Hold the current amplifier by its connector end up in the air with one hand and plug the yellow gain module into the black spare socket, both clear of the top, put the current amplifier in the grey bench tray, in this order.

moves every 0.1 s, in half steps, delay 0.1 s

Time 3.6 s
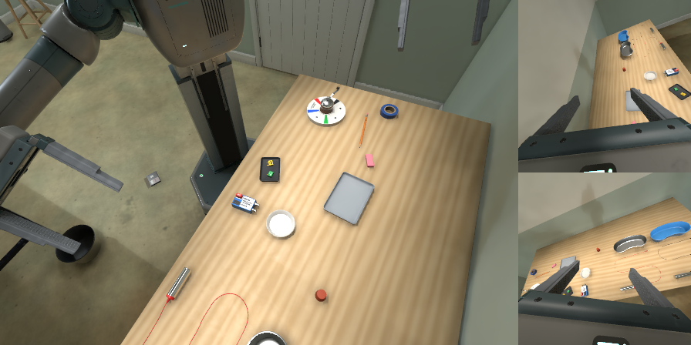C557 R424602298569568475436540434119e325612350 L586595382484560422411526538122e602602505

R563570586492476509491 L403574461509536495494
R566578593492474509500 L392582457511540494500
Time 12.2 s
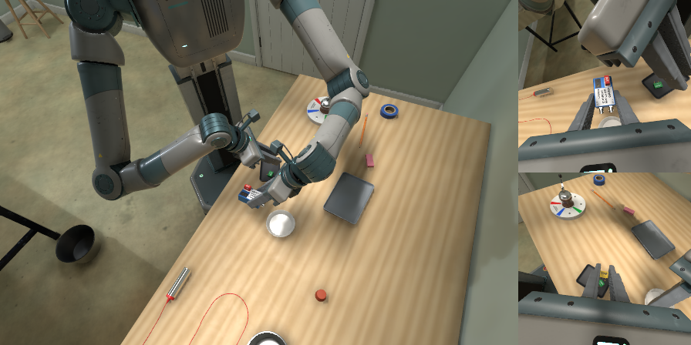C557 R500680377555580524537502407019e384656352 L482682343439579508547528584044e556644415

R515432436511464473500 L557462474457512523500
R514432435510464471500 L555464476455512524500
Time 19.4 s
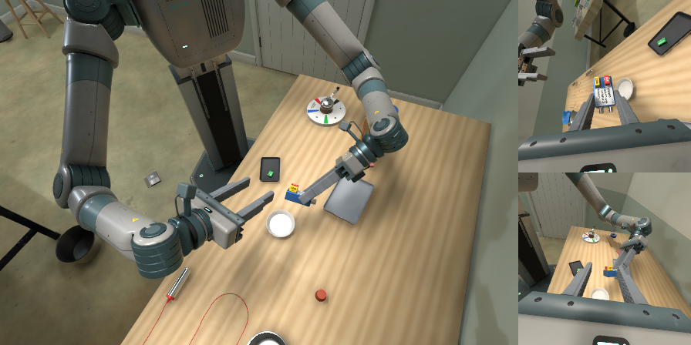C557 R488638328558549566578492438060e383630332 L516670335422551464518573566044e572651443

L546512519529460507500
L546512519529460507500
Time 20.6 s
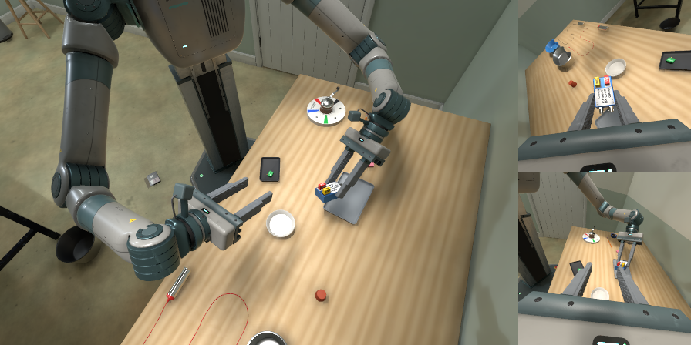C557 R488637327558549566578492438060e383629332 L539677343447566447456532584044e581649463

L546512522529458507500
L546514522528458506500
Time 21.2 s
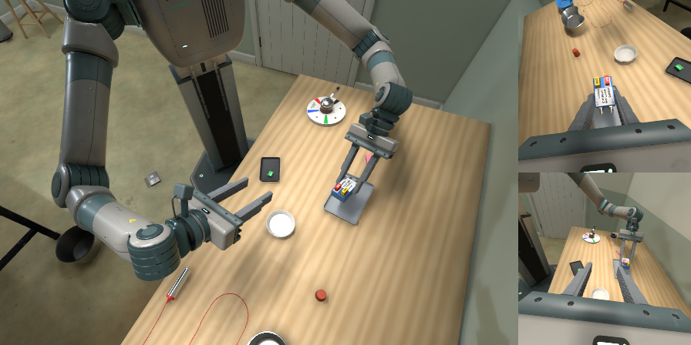C557 R488637327558549566578492438060e383629332 L550682348461576449428510569044e583647466

L530564517518476503500
L521558513513482503500
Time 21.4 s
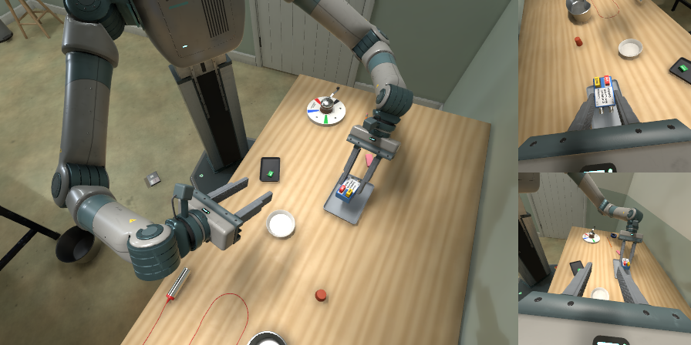C557 R488637327558549566578492438060e383629332 L553686349465579450422505563044e583647467

L513540510508488501500
hold
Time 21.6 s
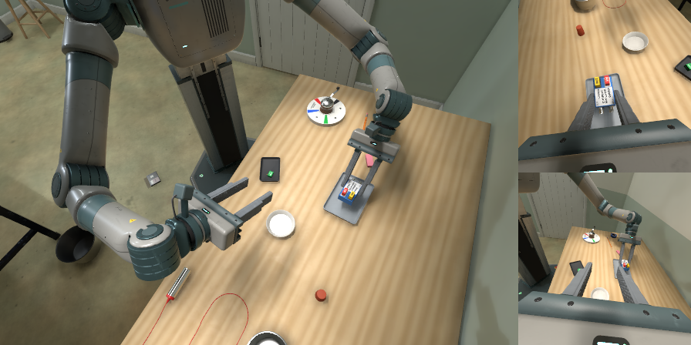C557 R488637327558549566578492438060e383629332 L555691351466581452419501559044e582648467

L503508503
hold
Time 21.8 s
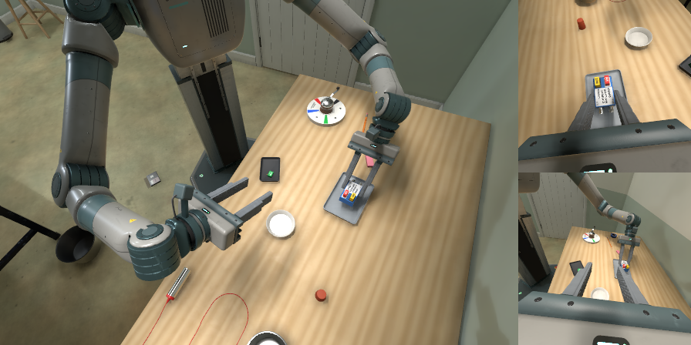C557 R488637327558549566578492438060e383629332 L556694351468582453418500557044e582649468

hold
hold
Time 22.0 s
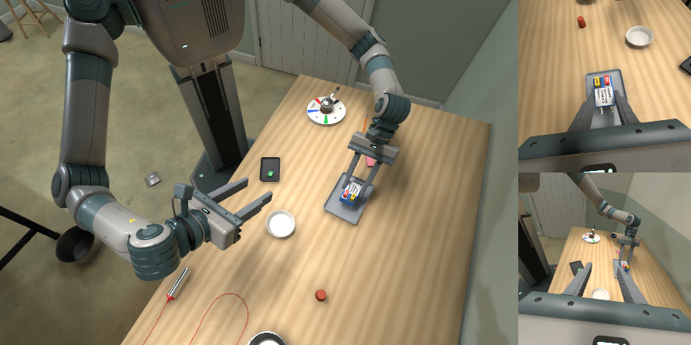C557 R488637327558549566578492438060e383629332 L556694351468582453417500556044e582649468

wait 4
L498504501500498500500
L497514503
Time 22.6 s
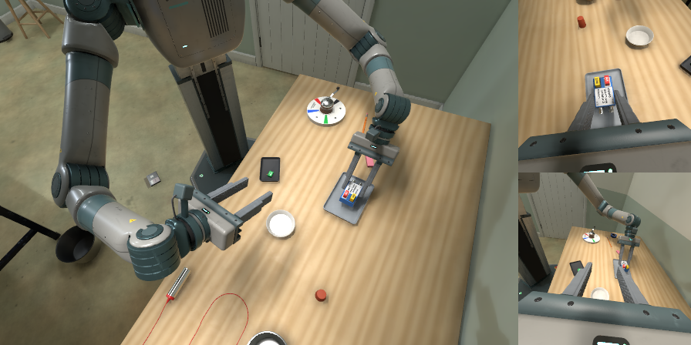C557 R488637327558549566578492438060e383629332 L557694351468582453417500556044e582649468

L497524503
L497530503
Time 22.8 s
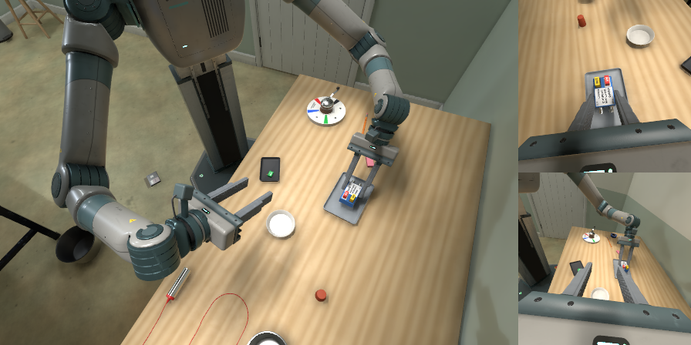C557 R488637327558549566578492438060e383629332 L556696351468582453417500556044e582649468

L497526503
L498518501
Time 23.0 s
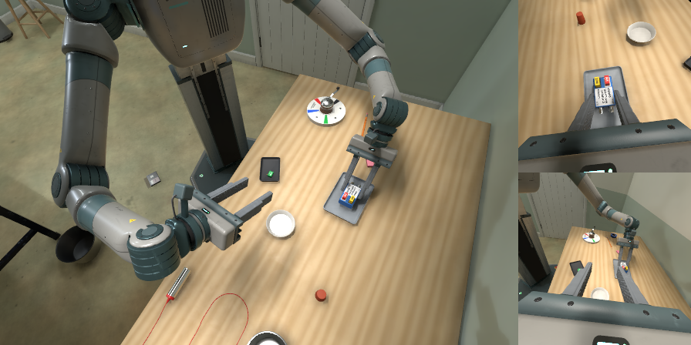C557 R488637327558549566578492438060e383629332 L556698351468582453417500556044e581650468

L498508501
hold
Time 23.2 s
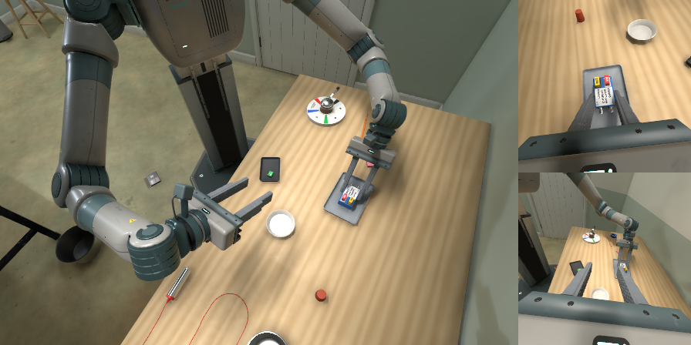C557 R488637327558549566578492438060e383629332 L556700351468582453417500556044e580651468

L498500501
hold
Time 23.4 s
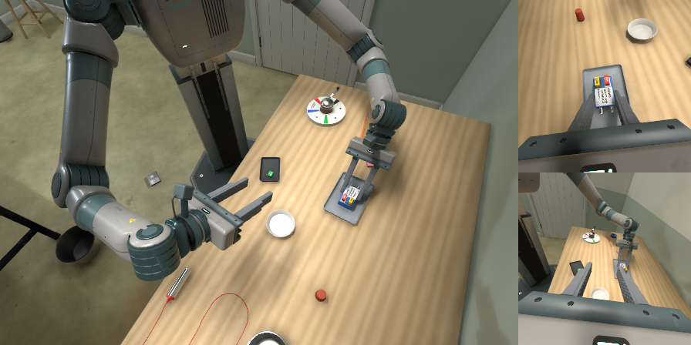C557 R488637327558549566578492438060e383629332 L556700351468582453417500556044e580651468

hold
hold
L498500501
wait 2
L498500501502500499513
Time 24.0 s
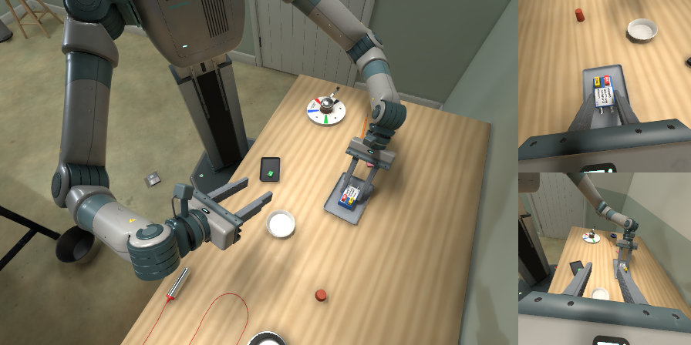C557 R488637327558549566578492438060e383629332 L556700351468582452417500556044e580651468

hold
hold
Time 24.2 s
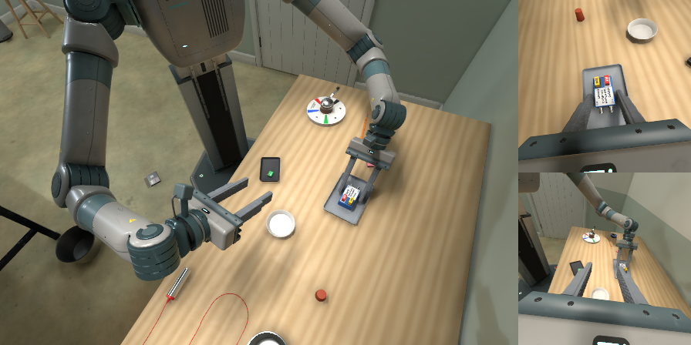C557 R488637327558549566578492438060e383629332 L556701351468582453417500556057e580651468

hold
L500496503
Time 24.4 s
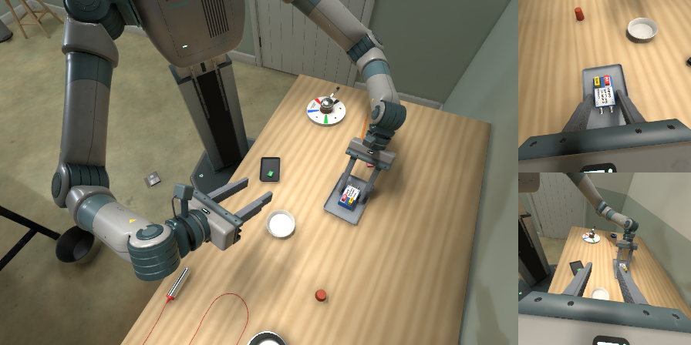C557 R488637327558549566578492438060e383629332 L556701351468582453417500556057e580651468

L500492503
L502480506
L505462509
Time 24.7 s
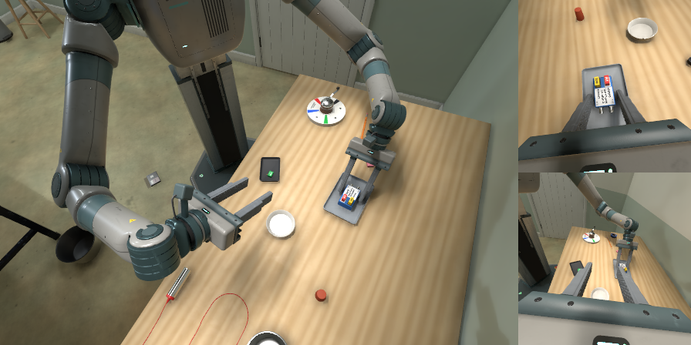C557 R488637327558549566578492438060e383629332 L556701351468582453417500556057e580651468

L508440516500500500511e514484507
L513420523e523474512
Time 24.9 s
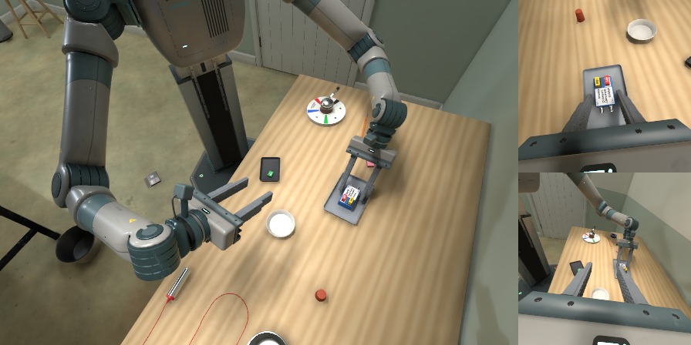C557 R488637327558549566578492438060e383629332 L557699352468582453417500556057e581650468

L519402533500500500516
L526388541
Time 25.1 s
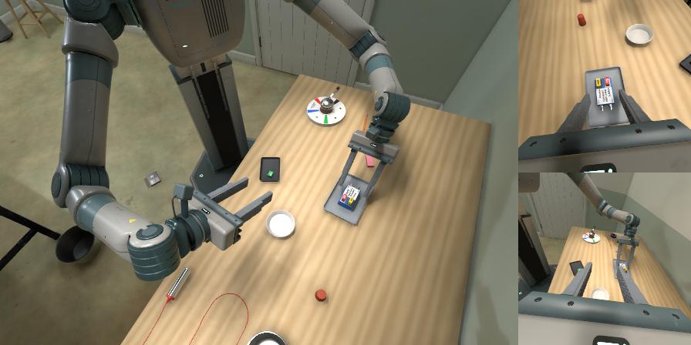C557 R488637327558549566578492438060e383629332 L558691354469582453417500555078e584647470

L527384545
L527386545
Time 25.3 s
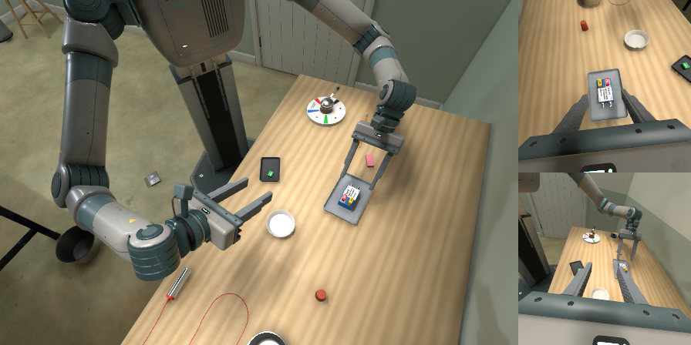C557 R488637327558549566578492438060e383629332 L560685356469582453417500555078e586644472

L522404539
L514432527
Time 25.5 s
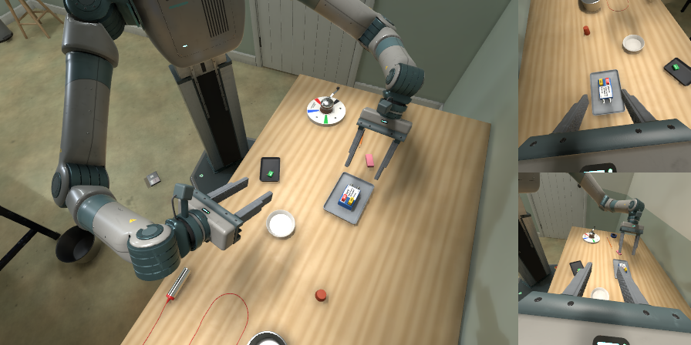C557 R488637327558549566578492438060e383629332 L562675360469582453417500555078e589640474

L508460516
L502478509
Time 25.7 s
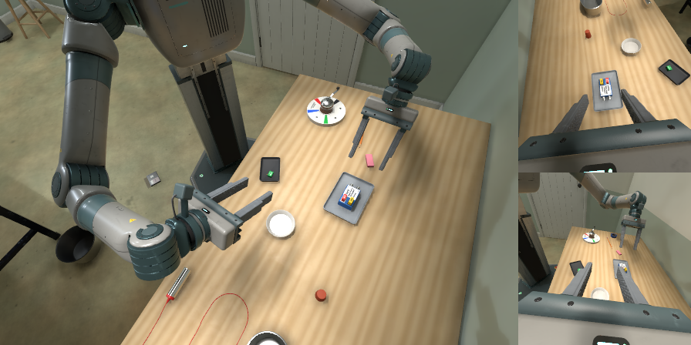C557 R488637327558549566578492438060e383629332 L564669362469582453417500555078e591636476

hold
hold
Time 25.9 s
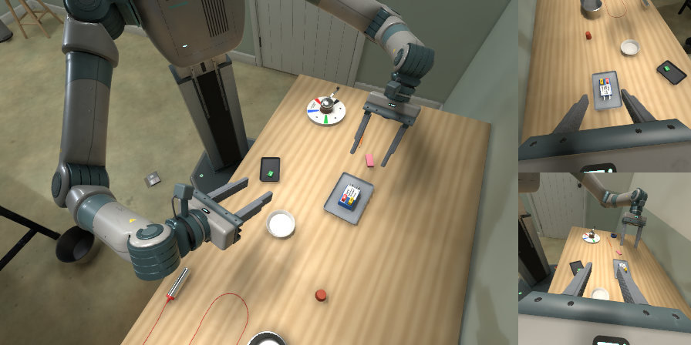C557 R488637327558549566578492438060e383629332 L564667363469582453417500555078e592635476

hold
hold
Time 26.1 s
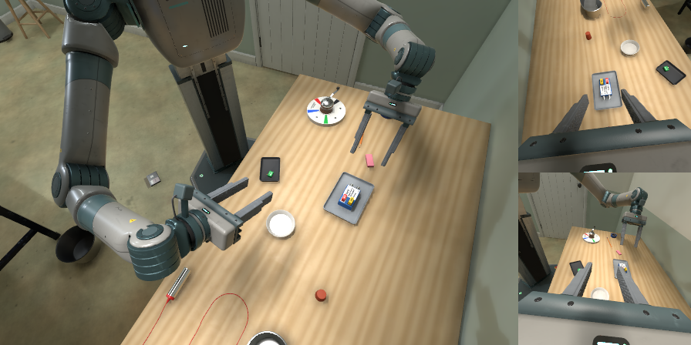C557 R488637327557549566578492438060e383629332 L564667363468582453417500555078e592635476

hold
hold
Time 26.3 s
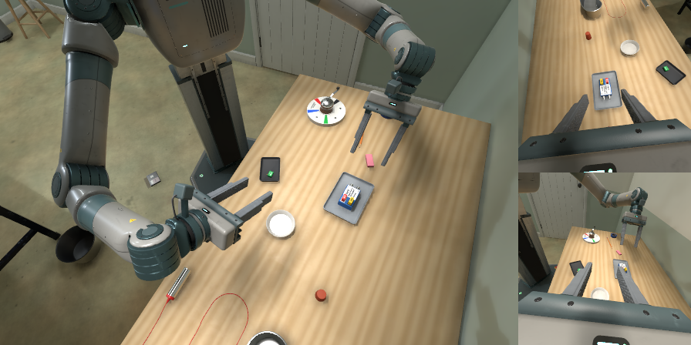C557 R488637327557549566578492438060e383629332 L564666363468582453417500556078e592635476

hold
hold
